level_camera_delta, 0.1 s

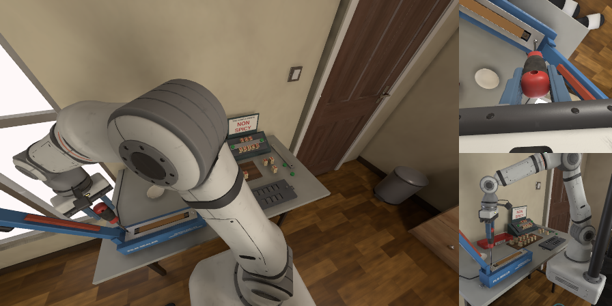R -395 457 233, -1 100 0, -58 -1 -82, 31. Base. Camera 724, 0 67 74, 100 0 0

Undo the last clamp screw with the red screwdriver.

R527479511501516502469 B500500500
